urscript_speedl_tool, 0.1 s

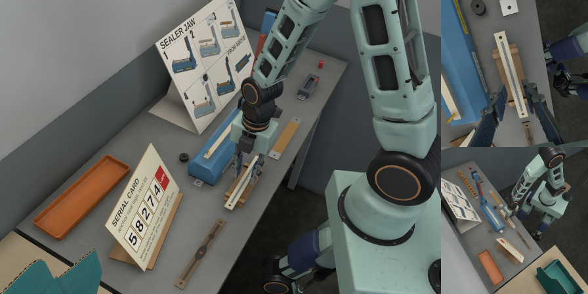R 128 779 651, 0 100 0, 89 0 -46, 34. Base. Camera 841, 6 72 69, 100 -8 0

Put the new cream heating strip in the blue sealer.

speedl(in_tool([0.001, -0.001, 0.057, 0.00, 0.00, 0.00]), a=5)
rq_move(192)
set_base([0.000, 0.000, 0.00])
